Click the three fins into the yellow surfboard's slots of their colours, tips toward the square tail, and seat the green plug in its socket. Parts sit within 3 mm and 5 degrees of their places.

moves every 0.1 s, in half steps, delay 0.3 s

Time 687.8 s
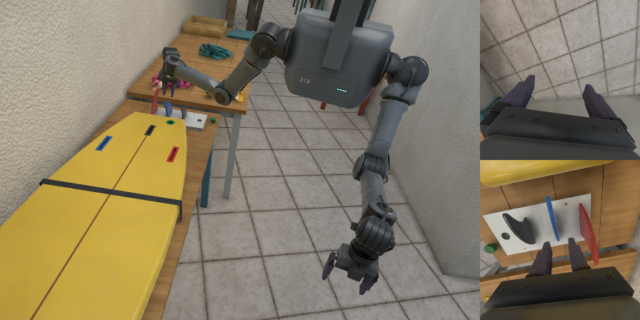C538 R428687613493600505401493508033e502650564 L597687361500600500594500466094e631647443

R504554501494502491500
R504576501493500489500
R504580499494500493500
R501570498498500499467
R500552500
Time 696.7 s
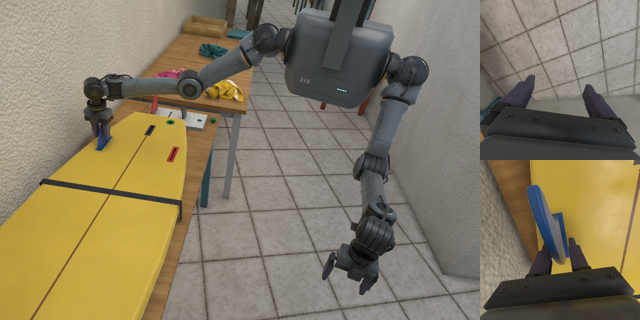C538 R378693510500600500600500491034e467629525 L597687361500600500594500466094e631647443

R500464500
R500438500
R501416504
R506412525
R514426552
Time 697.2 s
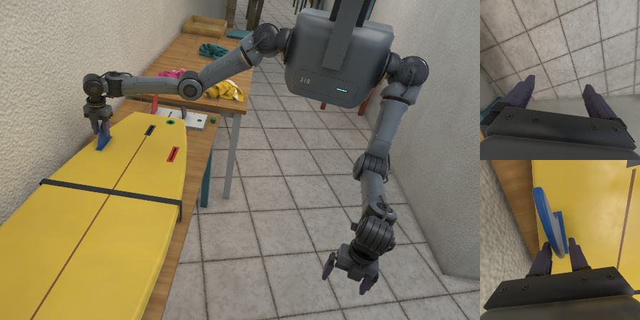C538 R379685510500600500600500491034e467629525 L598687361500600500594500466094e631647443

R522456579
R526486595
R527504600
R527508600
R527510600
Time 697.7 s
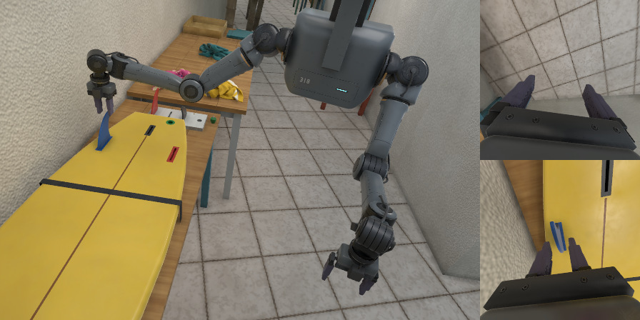C538 R383669526499600500600501491034e470633528 L597687361500600500594500466094e631647443

R527510600
R527510600
R528510602
R528508602
R527508600
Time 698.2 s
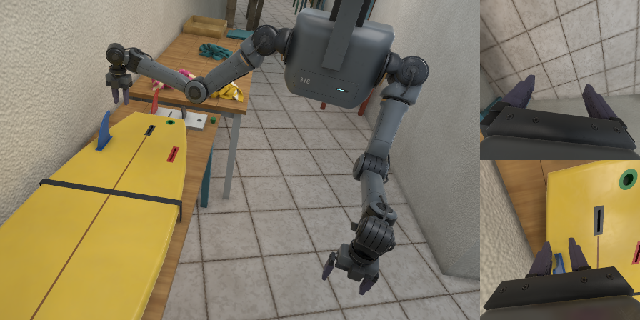C538 R390672554500600500600500491034e475638537 L597687361500600500594500466094e631647443

R527508600
R529510600
R527510600
R527510600
R527512600
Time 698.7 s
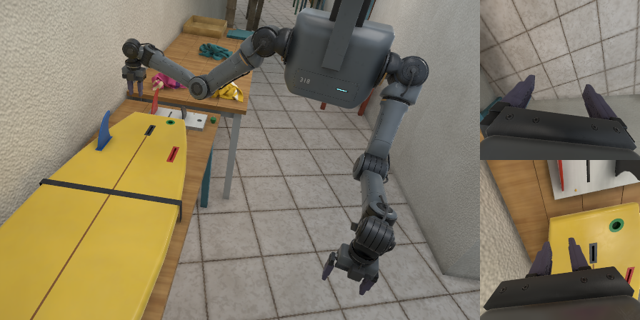C538 R398674582500600500600500491034e478639549 L597687361500600500594500466094e631647443

R527518598
R525532589
R521546573
R512546544
R506538519
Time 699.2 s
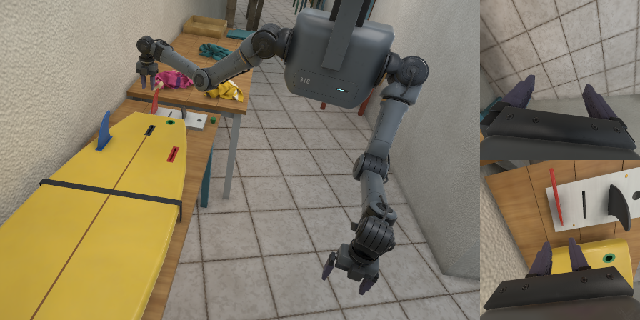C538 R405679609500600500600500491034e480635564 L597687361500600500594500466094e631647443

R501522504
hold
hold
hold
hold
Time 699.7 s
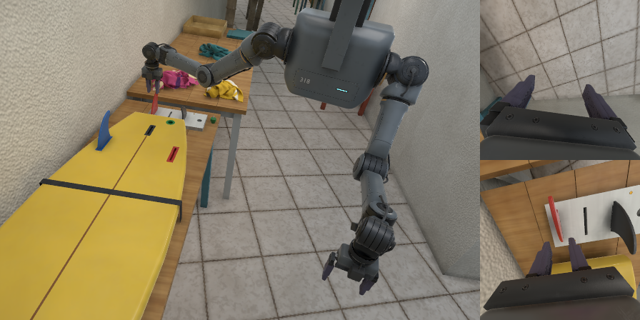C538 R407687615500600500600500491034e483634569 L597687361500600500594500466094e631647443

R500512498
R500530498
R500556500
R500574500
R502578500
R500570500502500500466
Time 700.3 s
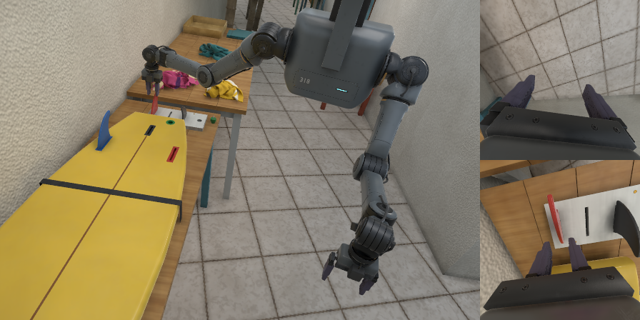C538 R407694615500600500600500491034e483634570 L597687361500600500594500466094e631647443

R498552500
R498530500
R500514500
hold
hold
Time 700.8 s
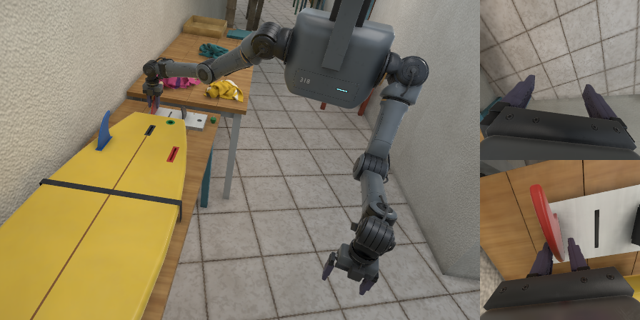C538 R407710615500600501600500491017e482631573 L597687361500600500594500466094e631647443

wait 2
R500498500 L500496500
R500488500e501490496 L500486500e500486500
R500472500e501474496 L500470500e500468500
R500456498e503464497 L500458500e500458500
R498498500e498490500 L500500500e500494500
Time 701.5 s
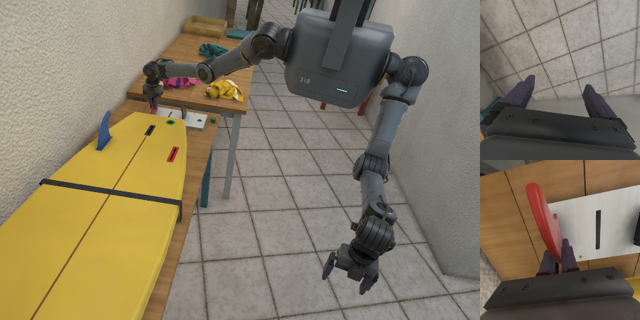C538 R407710615500600501600500491012e482630572 L598686361500600500594500466094e631646443

Re498516500 Le500520500
hold
hold
hold
R500500500
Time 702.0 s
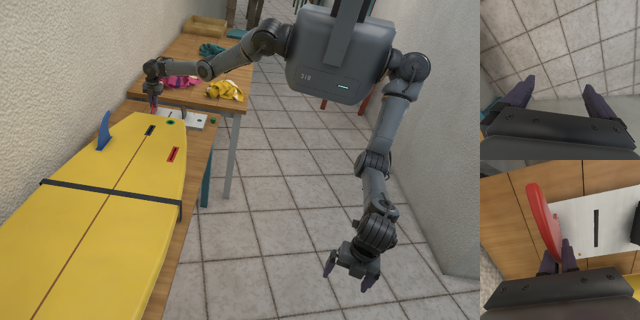C538 R407708615500600501600500491012e482628572 L598683361500600500594500466094e630644443

R502498501 L500502502
R500492500e500492500 L500502500e502494501
R498486500e498482500 Le502486501
R498478500e500476500 Le504480501
R500474500e500474500 Le505476503
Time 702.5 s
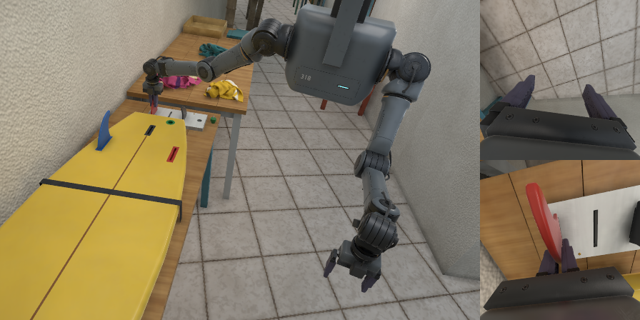C538 R407707615500600501600500491012e482628572 L598683361500600500594500466094e631643443

R500468500e500468500 Le505472503
R500464500e500464500 Le505468503
R500460500e500462500 Le507464503
R500460500e500460500 Le506462501
R500460500e500460500 Le504460499
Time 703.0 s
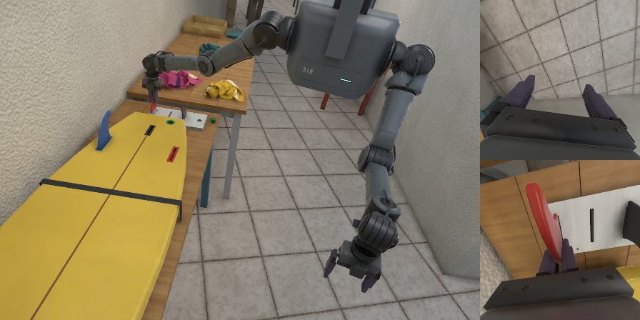C538 R407699615500600501600500491012e482620572 L598683361500600500594500466094e632636444

R500462500e500460500 Le504460499
R500462500e500460500 Le504462499
R500466500e500464500 Le504464499
R500470500e500470500 Le503470497
R500474500e500476500 L500498500e501474498
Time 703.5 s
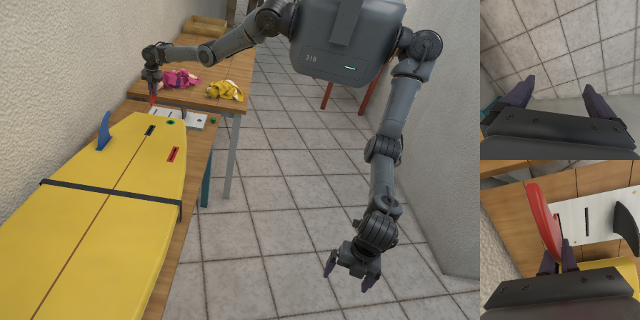C538 R407688615500600501600500491012e482609572 L597683361500600500594500466094e633625443

R500480500e500482500 Le502482500
R500488500e500488500
hold
hold
hold
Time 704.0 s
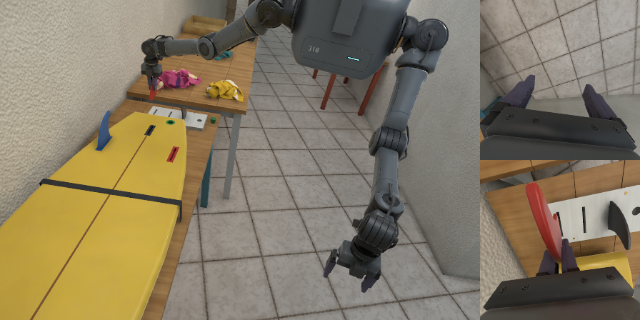C538 R407682615500600501600500491012e482603572 L597684361500600500594500466094e634619443

hold
R503484493
R506472482
R520470452
R533474422
R541486404
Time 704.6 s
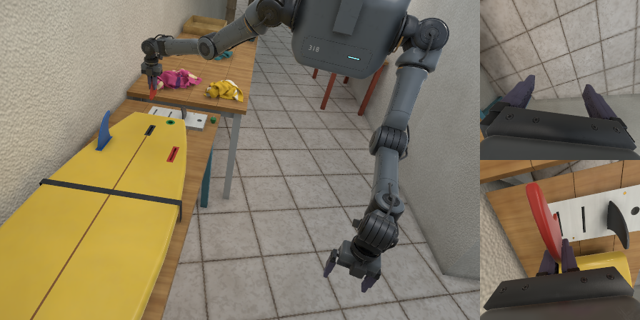C538 R407680614500600501600500491012e484606570 L597683361500600500594500466094e634619443

R542494398
R540500398
R540502398
R542504398
R542504398
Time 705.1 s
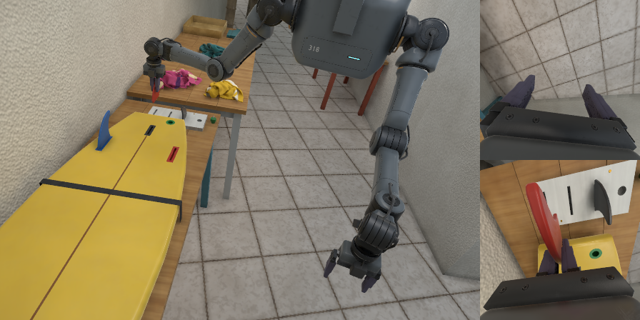C538 R417675591500600501600500491012e498624550 L598683361500600500594500466094e634619443

R541504400
R541502400
R541502400498500500500
R541502400
R541502400
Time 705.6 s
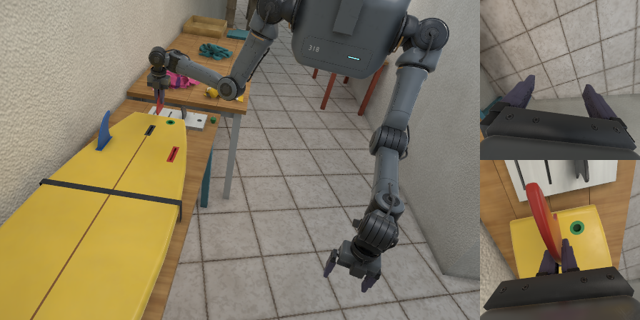C538 R428676564500600501600500491012e512632532 L598683361500600500594500466094e634619443

R541502400
R541504400
R541504400
R541502402
R541504402
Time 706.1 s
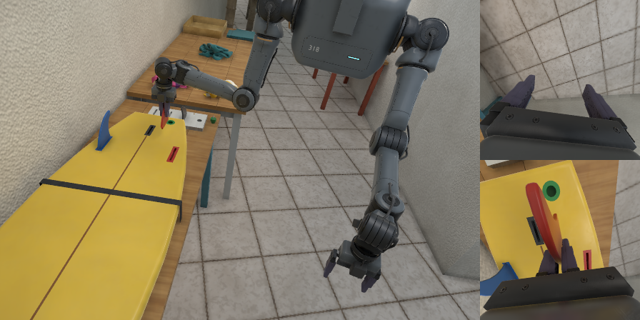C538 R440676536500600501600500491012e528634522 L597683361500600500594500466094e634619443

R540514405
R534524416
R522530446
R511530475
R503520493
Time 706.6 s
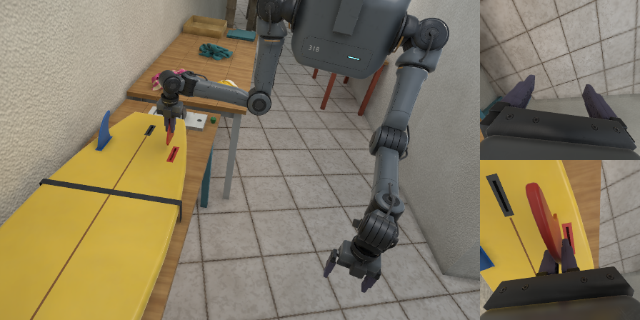C538 R451679509500600501600500491012e538635523 L598683361500600500594500466094e634619443

hold
hold
hold
hold
hold
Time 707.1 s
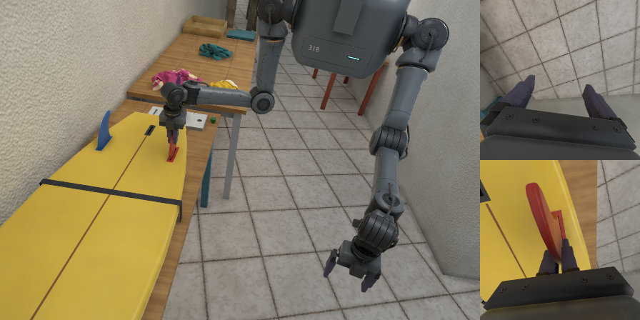C538 R453684504500600500600500491012e539635525 L598683361500600500594500466094e634619443

R498498500
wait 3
R500510502
R500522502
R500526502
R500524502
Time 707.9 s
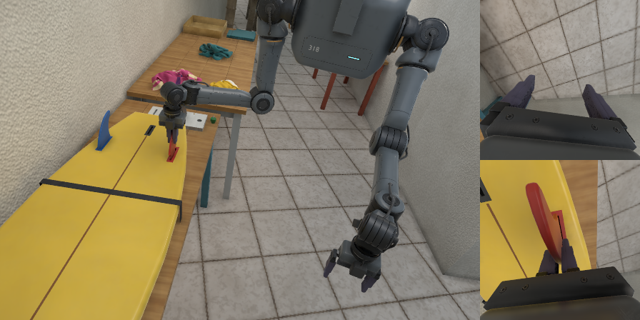C538 R453685504500600500600500491012e539635525 L597683361500600500594500466094e634619443

R500520500
R501520498
R500522500
R500518502
R500518500
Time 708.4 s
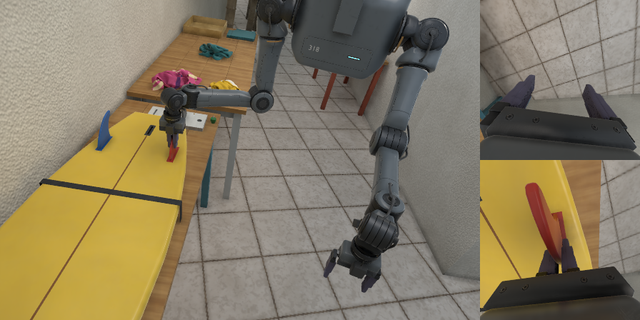C538 R453691504500600500600500491012e538635529 L597683361500600500594500466094e634619443

R500524502
hold
hold
hold
R500508502
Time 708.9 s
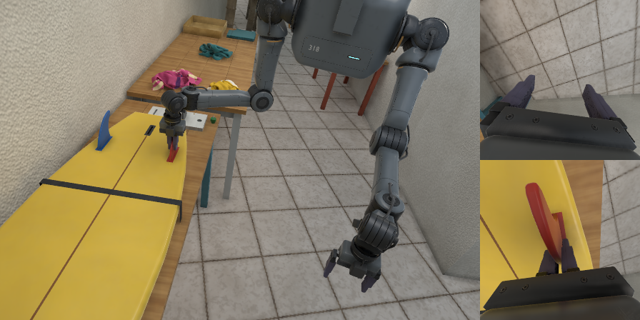C538 R453692504500600500600500491012e538635530 L597683361500600500594500466094e634619443

R500498502
R498494500
hold
hold
hold
R499494502500500500522
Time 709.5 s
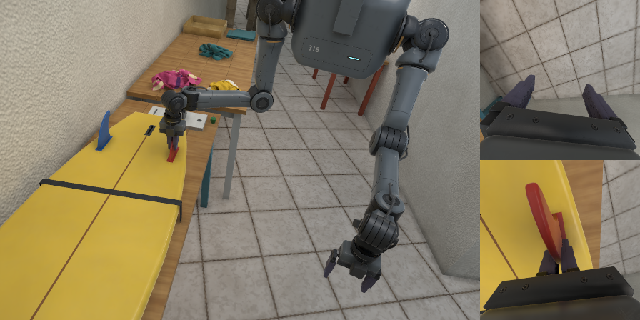C538 R453692504500600500600500491012e538635529 L598683361500600500594500466094e634619443

hold
hold
hold
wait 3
R502502500
hold
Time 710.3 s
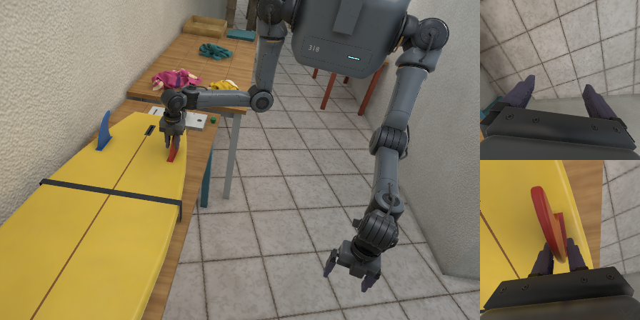C538 R453691504500600500600500491034e538635529 L597683361500600500594500466094e634619443

hold
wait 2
R500484500
R500462500
R500434498
R499412504
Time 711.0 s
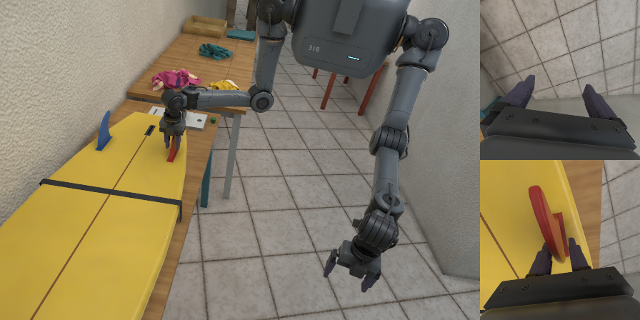C538 R453690504500600500600500491034e538635528 L598683361500600500594500466094e634619443

R497414533
R499432566500504500500
R498464591500522500500
R496490599500542498500
R495504595500562500500
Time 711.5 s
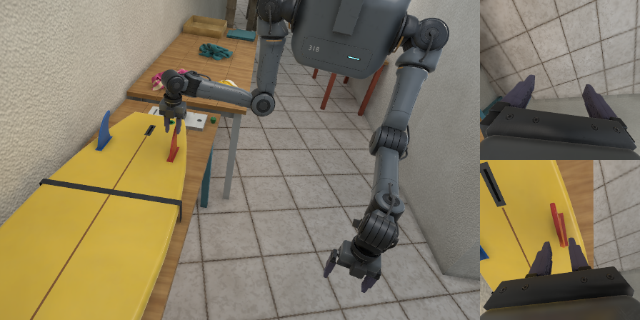C538 R453670511499600500600501490034e539634518 L597683361500600500594500466094e634619443

R495506583500576502500
R498508579501582504500
R495508577500582508500
R495506577500580510500
R495506577499580513500
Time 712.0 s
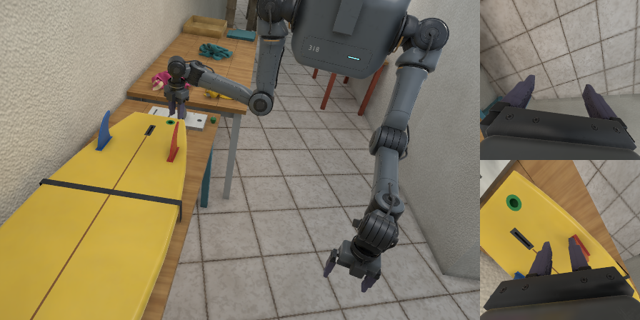C538 R452670536498600500576501436034e539635522 L597683361500600500594500466094e634619443

R493506578499582515500
R493506578497582515500
R494506579497580513500
R495506577494580510500
R497506577493580506500
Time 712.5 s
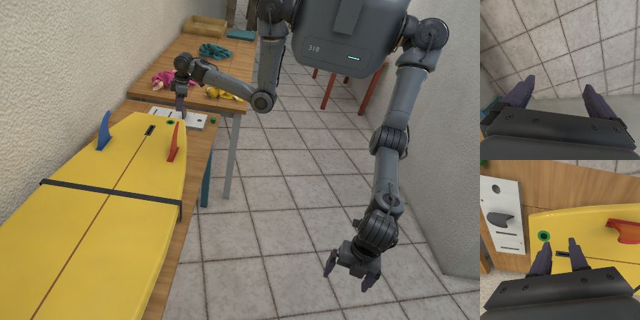C538 R450672557487599503508504400034e542635528 L598683361500600500594500466094e634619443

R497508577493580504500
R498508579493580504500
R499506576491580504500
R499506576490580502500
R497508577490580502500
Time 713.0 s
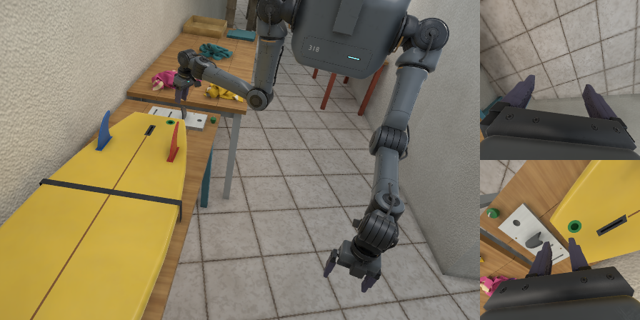C538 R449674579486599508437497423034e537635534 L597683361500600500594500466094e634619443

R498508579492582502500
R500514578492578500500
R500530582491560496500
R499546576490540494500
R501546547492522492500
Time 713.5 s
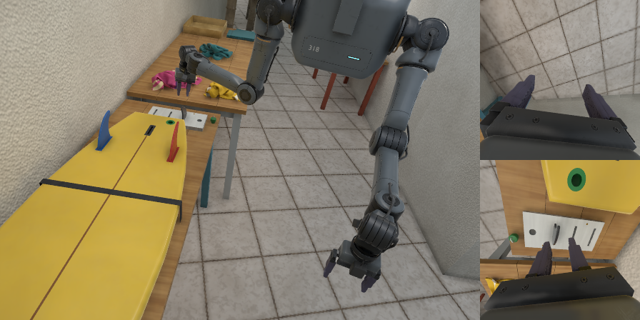C538 R449677600490599508401491489034e526634544 L598683361500600500594500466094e634619443

R502538518494506491500
R503522503497498495500
hold
R500500500
R500500500500500500500
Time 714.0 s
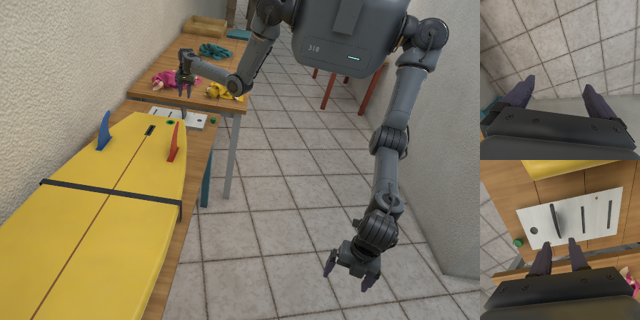C538 R449687611498600502400498509034e516631550 L598683361500600500594500466094e634619443

R500504498
R500516500
R500532500498500499500
R500560500497500497500
R500584500497500497500
R502590500
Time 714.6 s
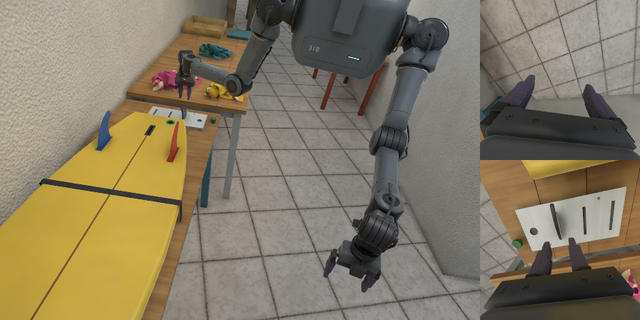C538 R449690611498600501400498509034e514631549 L598683361500600500594500466094e634619443

R502582500500500500466
R500558500
R498534500
R500516500
hold
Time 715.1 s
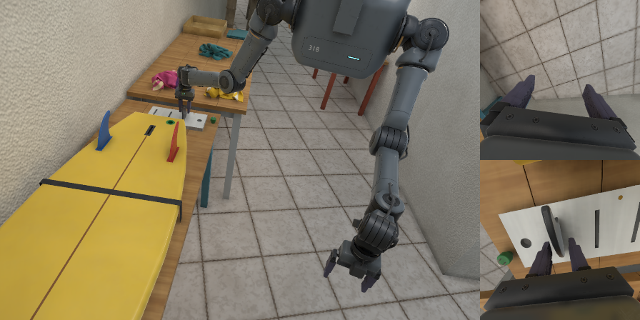C538 R450711611500600499400500509034e507628549 L598683361500600500594500466094e634619443

R500500500
hold
hold
hold
R500486500
R500468500
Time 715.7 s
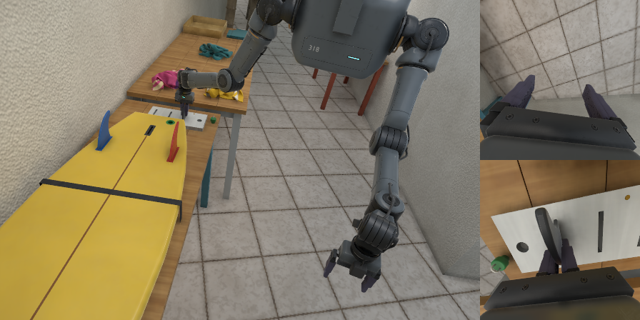C538 R449714611500600500400500509012e506628549 L597683361500600500594500466094e634619443

R500444500
R500420500
R498402499500500502500
R496398493502498501500
R485410471503488503500
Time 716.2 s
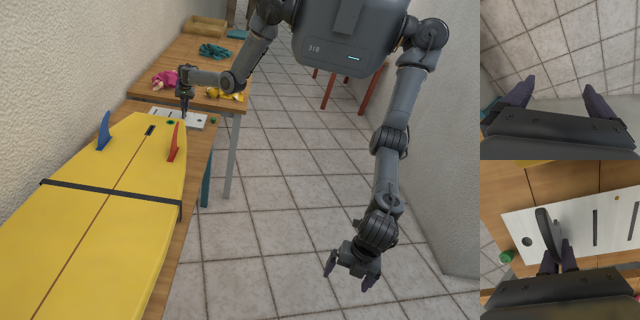C538 R449702611500600500400500509012e510630548 L598683361500600500594500466094e634619443

R473426447503474505500
R471454439505450503500
R475478444504428501500
R476492448504420499500
R474496451504420499500
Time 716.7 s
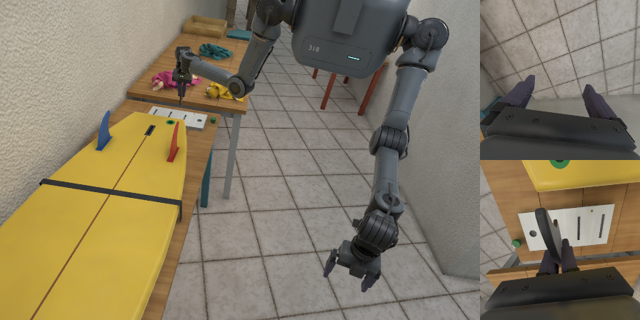C538 R445680601496600504401496488012e519632548 L597683361500600500594500466094e634619443

R474498451504418499500
R476500450503418497500
R479502452503420497500
R478502450501420498500
R478502450501418496500
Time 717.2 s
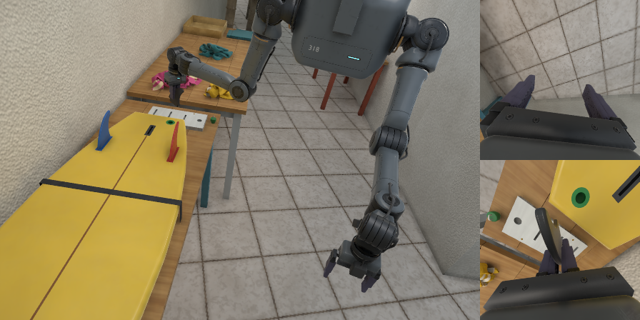C538 R438679588495600504438499421012e520633543 L597683361500600500594500466094e634619443

R479502452501418496500
R479502452501420496500
R478502450499420494500
R478500450499420494500
R476500450499418494500
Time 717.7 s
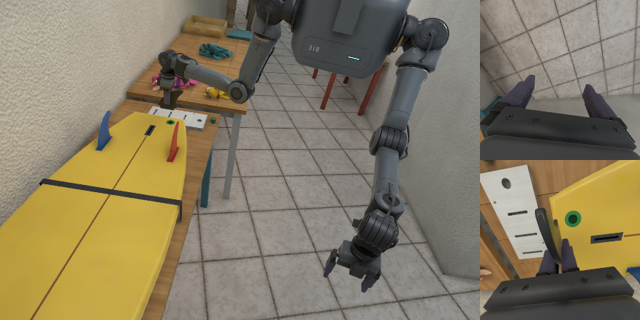C538 R432680574496600502511502401012e517633538 L597683361500600500594500466094e634619443

R478502450499418496500
R479500452500420500500
R479502452500420500500
R476504450500422500500
R472512443500428500500
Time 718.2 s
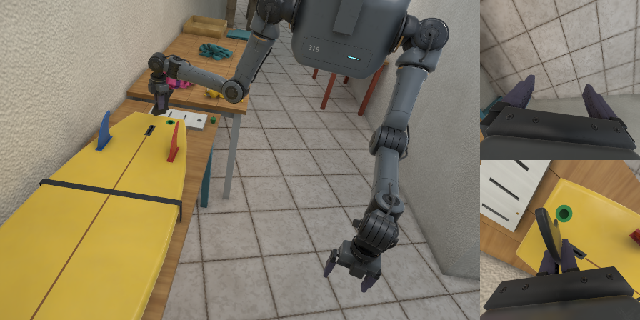C538 R426680560500600500578500437012e512632535 L597683361500600500594500466094e634619443

R471522437498440500500
R479530454498466500500
R489530478
R499520494
hold
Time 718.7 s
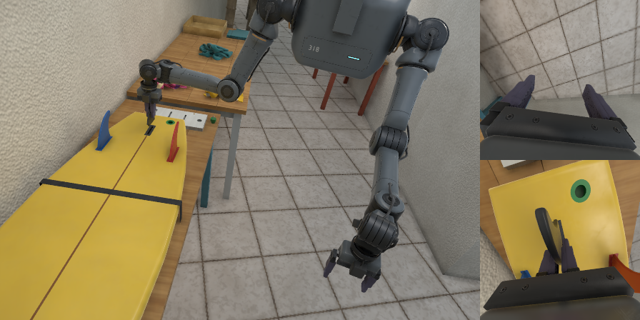C538 R419685545500600500600500491012e506630534 L597683361500600500594500466094e634619443

R500500500500500500500
hold
R500502502
R500510502
R500520500
R498522500
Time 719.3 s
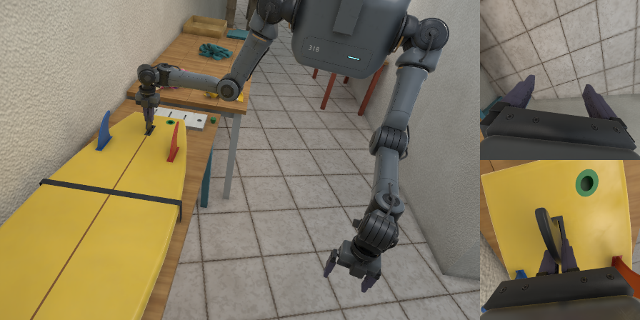C538 R419687545500600500600500491012e506630535 L597683361500600500594500466094e634619443

R500522502
R500520500
R500520500
R500520500
R499516502
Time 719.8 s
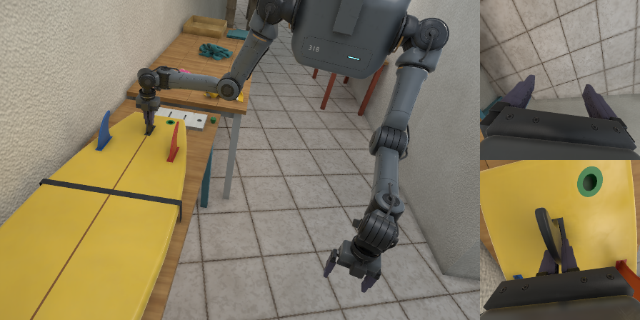C538 R419693545500600500600500491012e506630538 L597683361500600500594500466094e634619443

R500518500
R500522500500500502500
hold
R500522502500500500500
hold
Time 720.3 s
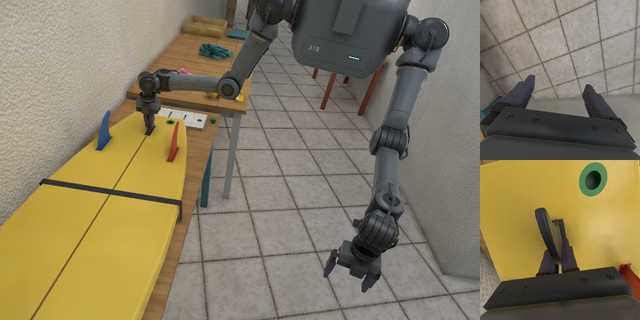C538 R419695545500600500600500491012e507630539 L598683361500600500594500466094e634619443

hold
R500510502
R500500502
R499496502
hold
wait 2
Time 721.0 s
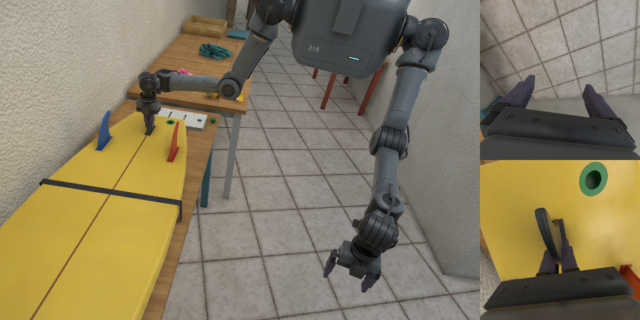C538 R419695545500600500600500491012e507630539 L598683361500600500594500466094e634619443

R499496502500500500522
hold
hold
hold
hold
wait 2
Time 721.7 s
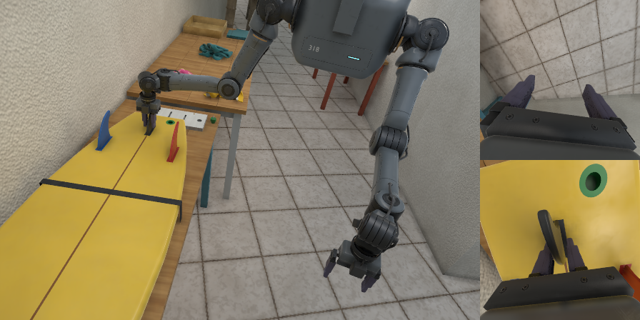C538 R419695545500600500600500491034e507630539 L597683361500600500594500466094e634619443

hold
R500486500500500500526
R500464500
R500434500
R505414505
R524418523
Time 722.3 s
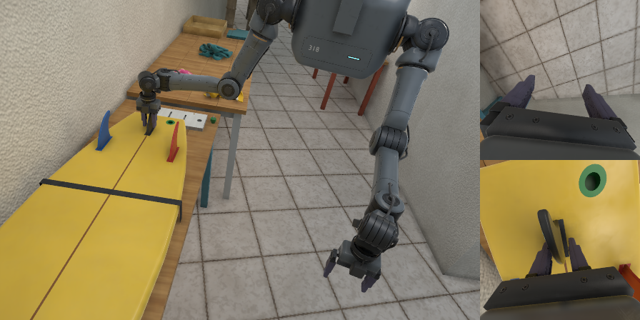C538 R419692545500600500600500491034e507630537 L598683361500600500594500466094e634619443

R545436545e509502457
R564466563500508498500e521506468
R572492574500516498500e535510484
R577506577500526498500e539512493
R577510577502536500500e540510497
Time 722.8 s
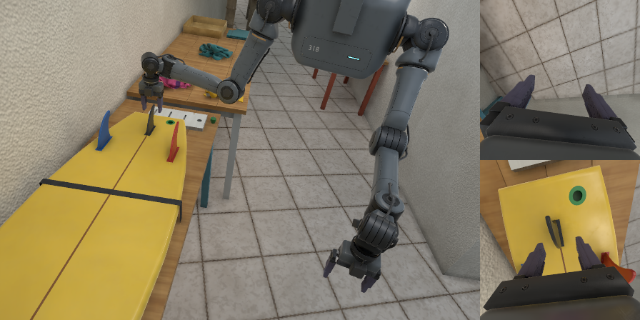C538 R426673552499600500600501491060e509631527 L597683361500600500594500466094e634619443

R575512575502542500500e537510502
R575512577500542500500e534508504
R575512577500542500500
R575510577500542498500
R575512575500542498500
